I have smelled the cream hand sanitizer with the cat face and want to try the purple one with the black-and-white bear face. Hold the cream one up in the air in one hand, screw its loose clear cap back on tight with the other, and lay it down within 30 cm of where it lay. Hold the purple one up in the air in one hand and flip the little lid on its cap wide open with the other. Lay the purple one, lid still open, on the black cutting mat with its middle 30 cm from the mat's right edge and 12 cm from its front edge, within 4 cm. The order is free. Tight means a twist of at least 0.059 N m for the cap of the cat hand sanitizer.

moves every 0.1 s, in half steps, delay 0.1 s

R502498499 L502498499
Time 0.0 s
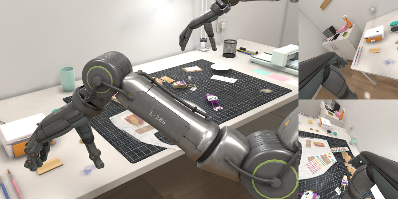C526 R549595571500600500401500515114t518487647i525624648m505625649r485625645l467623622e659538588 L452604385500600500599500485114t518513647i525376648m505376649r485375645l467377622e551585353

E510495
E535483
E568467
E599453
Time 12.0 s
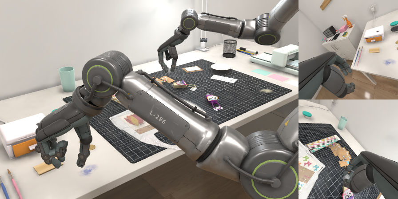C526 R517624580511599492414514550009t518541648i529567649m508568649r488551567l474550560e618576563 L453604384500600500599500485033t518470648i528419649m507419649r488452579l475453571e551585353

R423496385494464499500
R426496383494464499500
R427496382496464501500
R428498379496464501500
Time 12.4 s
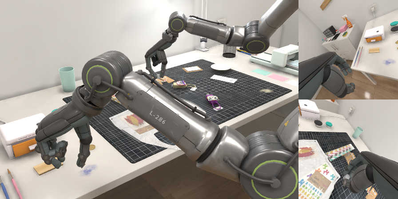C526 R503624562514599491406517530009t518541648i529567649m508568649r488551567l474550560e605581552 L452604384500600500599500485033t518470648i528419649m507419649r488452579l475453571e551585353

R429498378496464501500
R431496377497464502500
R435496376497464502500
R440496375496464505500
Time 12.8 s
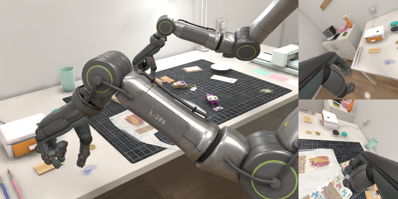C526 R492624542516598492402517510009t518541648i529567649m508568649r488551567l474550560e592584539 L452604384500600500599500485033t518470648i528419649m507419649r488452579l475453571e551585353

R443496372496464505500
R445496371496462505500
R447496372496462505500
R449496370498462507500
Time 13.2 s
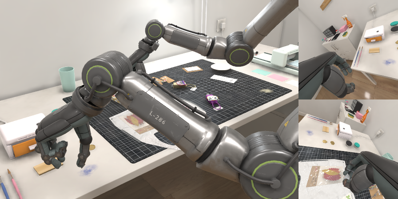C526 R481624521516599493402515489009t518541648i529567649m508568649r488551567l474550560e581585526 L452604384500600500599500485033t518470648i528419649m507419649r488452579l475453571e551585353

R452496371499462508500
R455498368499462508500
R458496369499460508500
R461496366499460508500
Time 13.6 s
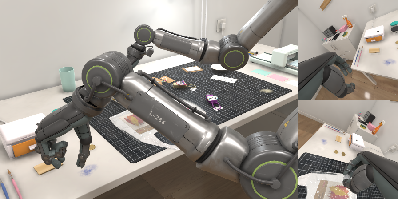C526 R473624500513599496406511467009t518541648i529567649m508568649r488551567l474550560e572583512 L452604384500600500599500485033t518470648i528419649m507419649r488452579l475453571e551585353

R465496365500460510500
R470496365500460510500
R474496364498460511500
R477496364498460511500
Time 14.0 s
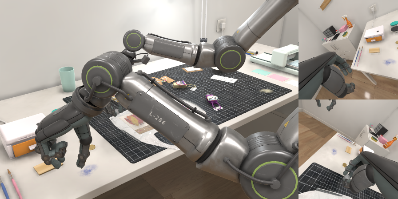C526 R466624478510600499416507447009t518541648i529567649m508568649r488551567l474550560e565580499 L452604384500600500599500485033t518470648i528419649m507419649r488452579l475453571e551585353

R481502369498462511500
R485514378500464513500
R488534398500470510500
R493560425499478508500
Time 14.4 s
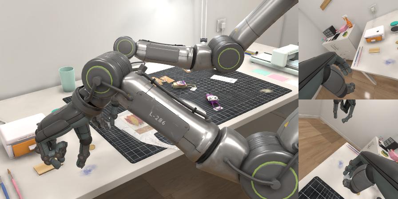C526 R462625456504600500429503429009t518541648i529567649m508568649r488551567l474550560e559576487 L452604384500600500599500485033t518470648i528419649m507419649r488452579l475453571e551585353

R498582454499486506500t502510497m499494497
R501598479
R505594496
R505578504
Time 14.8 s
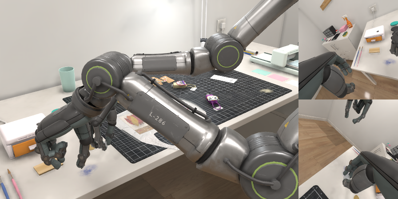C526 R460637446501600500437501422008t519541648i529567649m507567649r488551567l474550560e556572481 L452604384500600500599500485033t518470648i528419649m507419649r488452579l475453571e551585353

R505556506
R504532505
R504514505t500505499i499497499m500498499
Rt499500500i500499500m500499500
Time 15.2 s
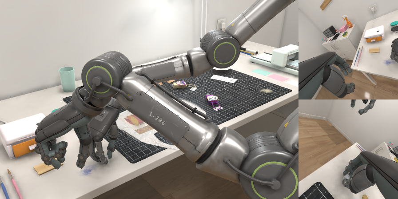C526 R460648446500600500438500422008t519541648i529567649m507567649r488551567l474550560e554570481 L452604384500600500599500485033t518470648i528419649m507419649r488452579l475453571e551585353

Rt500499500i500501500m500501500
Ri500501500
Rt500500499i500502500m500501500
Rt500499500m500502500
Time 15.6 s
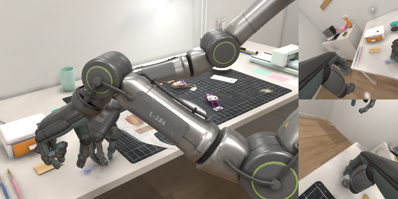C526 R461649446500600500437500422011t518539648i529568650m507568649r488551567l474550560e554570481 L453604384500600500599500485033t518470648i528419649m507419649r488452579l475453571e551585353

Rt500495500i500506500m500506500r500500501
Rt500491500i500512500m500512500r500497503l500499502
Rt500490500i500516499r500498507l501498506
Rt500491500i499513499r500499505l500498504
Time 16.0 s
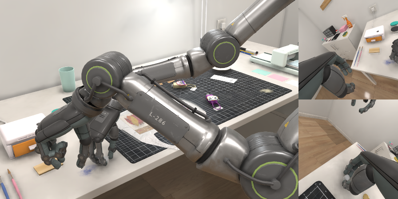C526 R461649446500600500437500422021t518535648i529574649m507574649r488550568l474549561e554570481 L452604384500600500599500485033t518470648i528419649m507419649r488452579l475453571e551585353

Rt500494500i499506499r500500504l501498507
Ri500498500m501500500r500500502
Ri500495501r500500502l501499505
Rr500500502
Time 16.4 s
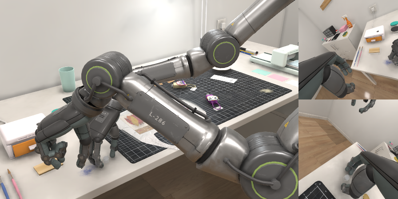C526 R461649446500600500437500422038t518527648i528585648m507581649r488548574l474546568e554570481 L452604384500600500599500485033t518470648i528419649m507419649r488452579l475453571e551585353

Rt500503500i500501500r500499504
Rt500504500i500499500
Rt500503500i500498500m500498500r500500502
Rt500506499i500495500m499497499r500501498l500501498
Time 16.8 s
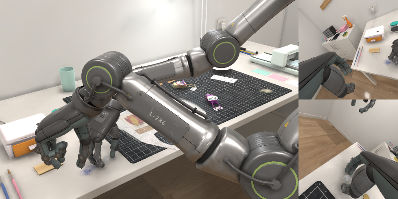C526 R461649446500600500437500422036t518528648i528582649m508581649r488548578l475546571e554570481 L452604384500600500599500485033t518470648i528419649m507419649r488452579l475453571e551585353

Rt500509498i499494499m499495498r500500496l501500497
Rt500509498l501501497
Rt500497501i500503500m500503501r500500502l500500502
R505496504r500500503l500500502
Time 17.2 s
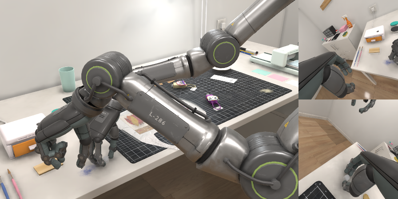C526 R461649446500600500437500422022t518537646i527576648m507576647r489548575l475547568e554570481 L452604384500600500599500485033t518470648i528419649m507419649r488452579l475453571e551585353

Ri501504501
Rr500500501l500500501
hold
R506498501
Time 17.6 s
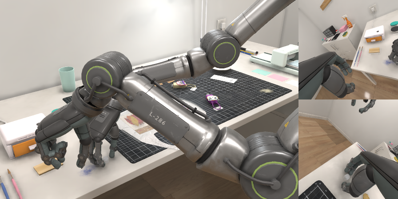C526 R461649446500600500437500422032t518531648i528580649m507580649r489548578l474547571e554570481 L452604384500600500599500485033t518470648i528419649m507419649r488452579l475453571e551585353

hold
R506496501t500499500i500501500m500501500 Lt500501500i500499500
R506488501
R504472502i500502500
R503446500i500501500
R501420502
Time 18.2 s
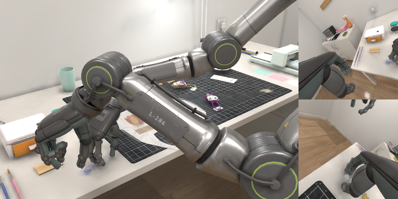C526 R461647446500600500437500422034t518530648i528582649m507581649r489548578l474547571e555571481 L452604384500600500599500485034t518470648i528418649m507419649r488452579l475453571e551585353

R504400505502502499500
R507392515500504497500t500498500i500501500m500502500
R510404533500512493500t500494500i500505500m500506500
R515426556502520489500t500491500i500508500m500509500
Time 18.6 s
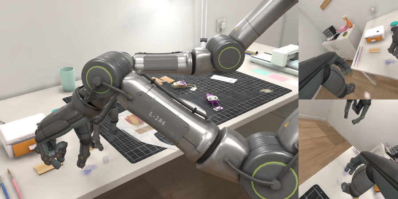C526 R461631447500600500436500423036t518529648i528583649m507582649r489548578l474547571e558574481 L452604384500600500599500485034t518470648i528418649m507419649r488452579l475453571e551585353

R519456578502530483500t500489500i500511500m500511500
R524476595503536480500t500490500i500510500m500510500
R527490605501542479500
R531496610503544480500
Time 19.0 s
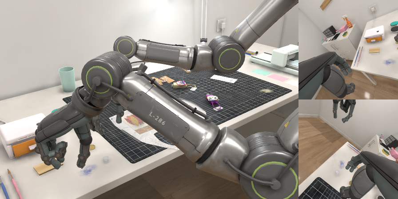C526 R464624460509600500425507435060t518517648i528595649m507595649r489548578l474547571e560576487 L452604384500600500599500485034t518470648i528418649m507419649r488452579l475453571e551585353

R532498611503544480500
R534498607504544482500
R535498609504544482500
R536498606505544484500
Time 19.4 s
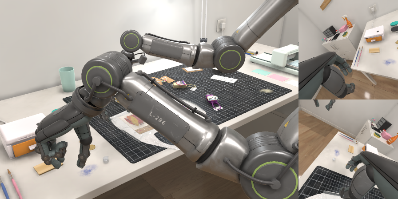C526 R470624478520598498412517456064t518515648i528596649m507597649r489548578l474547571e564579496 L452604384500600500599500485034t518470648i528418649m507419649r488452579l475453571e551585353

R540498605505546484500
R542500604506546485500
R542498604505546486500
R542500601506546488500
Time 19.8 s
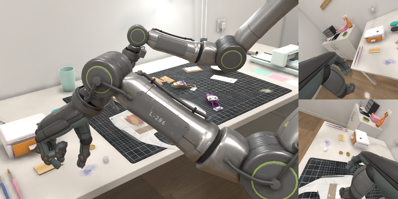C526 R476624495527596494405526481064t518515648i528596649m507597649r489548578l474547571e568582506 L452604384500600500599500485034t518470648i528418649m507419649r488452579l475453571e551585353

R542498601506546488500
R545498602507546490500
R546498600507546490500
R548498599507546492500
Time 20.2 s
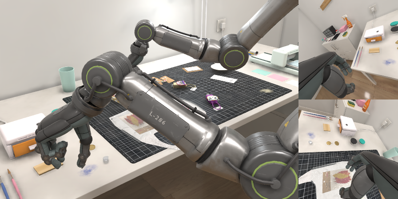C526 R483624512531594489405532507064t518515648i528596649m507597649r489548578l474547571e573583515 L452604384500600500599500485034t518470648i528418649m507419649r488452579l475453571e551585353

R550498598510546493500
R550498595508546494500
R552498594509548496500
R552498594509548496500
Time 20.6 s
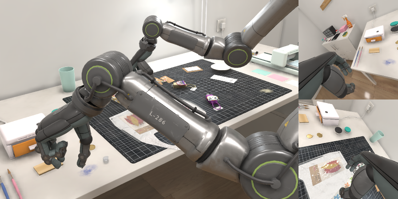C526 R491624527531594485412535533064t518515648i528596649m507597649r489548578l474547571e580584524 L453604384500600500599500485034t518470648i528418649m507419649r488452579l475453571e551585353

R553498596510546497500 L502502506500504500500
R553498593510546497500 L502506516499508498500
R553498593512546499500 L499514536500516497500
R555498592513546500500 L498520554499524496500
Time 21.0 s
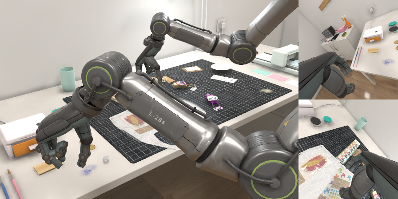C526 R499624543528594482425533557064t518515648i528596649m507597649r489548578l474547571e587585533 L453604386501600500598499482034t518470648i528418649m507419649r488452579l475453571e551585354

R555496589514546502500 L499528574499534496500
R557496588514546502500 L502534589499540496500
R557496588515546503500 L506538596499542496500
R558498586514546505500 L509538604500544497500
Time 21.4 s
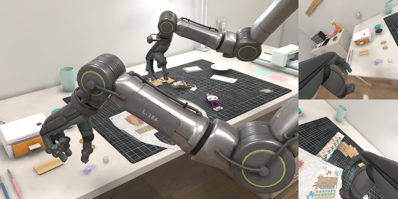C526 R508624558522596482443528577064t518515648i528596649m507597649r489548578l474547571e594584541 L452609398504600498593496464034t518470648i528418649m507419649r488452579l475453571e549584360

R558496586515544506500 L511536607502544499500
R559498584516544508500 L514538607503544500500
R557496582517544509500 L518538609504544502500
R558496579520544510500 L521538610504544502500
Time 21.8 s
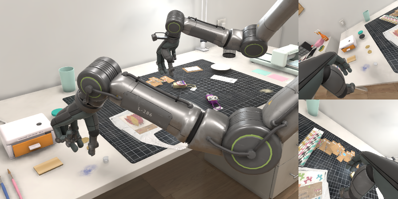C526 R517624573514598485464519591064t518515648i528596649m507597649r489548578l474547571e603583548 L454616416504600498581495442034t518470648i528418649m507419649r488452579l475453571e548582370

R558496576518544511500 L525540612502544503500
R557500575518542511500 L527540611504542505500
R553514566518536511500 L529546604504538505500
R545530556517530509500 L528556589505534504500
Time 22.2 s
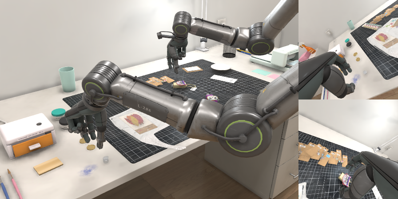C526 R525624586505600493487508599064t518515648i528596649m507597649r489548578l474547571e611582553 L457623434502600498564497424034t518470648i528418649m507419649r488452579l475453571e548580381

R534550537512522506500 L523564566505526504500
R521562524508514504500 L516566543504518502500
R510558510504508502500 L510558520
R507546502 L505544506
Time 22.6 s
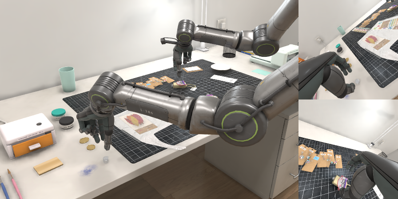C526 R530632593501600499499501600064t518515648i528596649m507597649r489548578l474547571e616584553 L460634446501600499553499415034t518470648i528418649m507419649r488452579l475453571e548578387

R504526499 L504526499501500502500
hold
hold
hold
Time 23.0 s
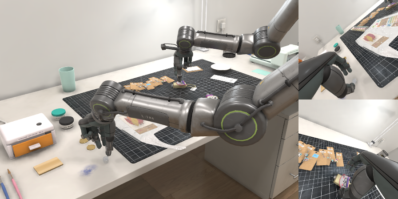C526 R531637594501600500500500600064t518515648i528596649m507597649r489548578l474547571e616586550 L461638446500600500552500415034t518470648i528418649m507419649r488452579l475453571e548578388

hold
hold
hold
R498496494
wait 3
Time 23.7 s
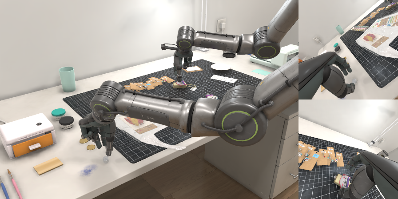C526 R530637593501600500500500600064t518515648i528596649m507597649r489548578l474547571e616586550 L461638446500600500552500415034t518470648i528418649m507419649r488452579l475453571e548578388

hold
R500506497t500502500i500498500m500498500 L502506499t500498500i500501500m500501500
R502516496501500502500t500505500l500500499 L502516499i500500501m500500501
R502532496t500501500m500499500l501500500 L500528497t501491498i500503499m500503499r500500498l500500498
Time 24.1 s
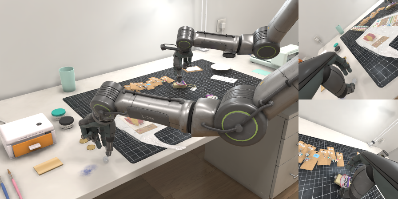C526 R530638593501600500500500600062t518516648i528596649m507596649r489548578l474547571e616586550 L461639446500600500552500415033t518470648i528419649m507419649r488452579l475453571e548578388

R505542496m500499500 L502538496t500499500i500502500m500501500r500501500l501500500
R504544495t500499500 L502540496t500496499i500503499m500503499r500500499l500500499
R502540496501498502500t500501500i500498500m500498500 L502536496t500504501i500499501m500500501r500500501l500500501
R502530496t500505500i500495500m500495500 L502526499t500499501i500502501m500503501
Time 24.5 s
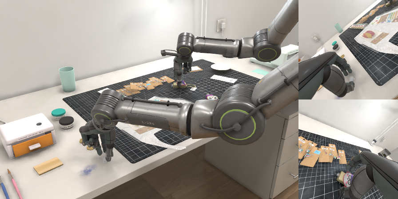C526 R530645593500600500500500600060t518517648i528595649m507595649r489548578l475547571e616587547 L461645446500600500552500415026t518465647i528421649m507421648r488452578l475454570e547578388

R502520499i500495500 L502516499t500499501i500503501m500504501
Rt500504500i500495500m500495500 L502508499t500497501i500506500m500505500
Rt500504500i500494500m500495500 Lt500496500i500507500m500506500
Ri500494500m500495500 Lt500495500i500506500m500505500
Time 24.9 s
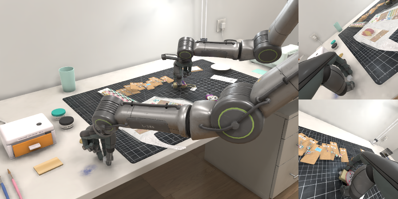C526 R530648593500600500499500600050t518521648i528589649m507589649r489548578l475547571e616589546 L460648446500600500552500415021t518464648i528425650m507426649r488452579l474453571e546577388

Rt500504500i500494500m500495500 Lt500495500i500506500m500505500
Rt500504500i500494500m500495500 Lt500495500i500507500m500506500
Rt500504500i500494500m500495500 Lt499500500i500507500m500501500
Rt500504500i500494500m500495500 Lt500494498i499503498m500502498
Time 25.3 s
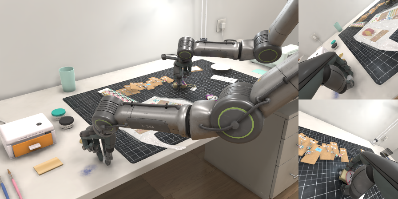C526 R530648593499600500499500600040t518524648i528581650m507582649r489548578l475547571e616589546 L460648446500600500552500415012t518461649i529432650m508431650r488452579l474453571e546577388

Rt500499500i500499500m500495500 Lt501485495i498505497m500505496r500500497l501500497
Rt500499500i500502500m500495500 L503498498t503479493i498506497m499509496r500500496
Rm500495500 Lt502484495i499506498m499507497
Rm500495500 Lr500500496l501499497
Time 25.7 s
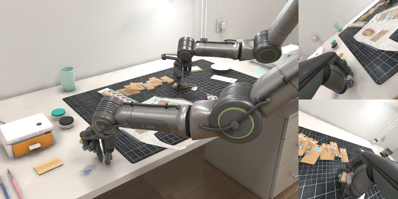C526 R530648593500600500499500600035t518525648i528579649m507577649r489548578l475547571e616588546 L460649446500600500552500415009t518458647i528432649m507431649r488452576l475453568e546577388

Rt500505499i500497499m500498499 Li498508497m500508497l501499497
Rt501514498i499492499m500496498r500500498l500500498 Li498508497r500500497
Rt501522495i499489497m500493496r500500496l500500497 Lt503486495r500499497l500500497
R502492499t501522495i499491498m500490496 L502492499t503485495i498509497r500499497
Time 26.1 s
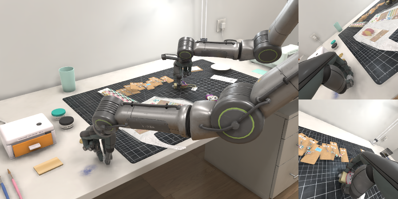C526 R530648593500600500499500600030t519528648i528575649m507576649r489548577l475547570e616589545 L460649446500600500552500415008t518458647i528432649m507432649r489452572l475452565e546577388

R502480499t501521495i499491497m500487495r500500496l501500497 L502480499t503484495r500499497l500500497
R502458499r500500497l501501497 L502458499t502484495r499499497l500499498
R500430500r500500497 L503434498i498510496l500499498
R499404498r499501497l500501497 L501412494502496499500m500508496r499499498
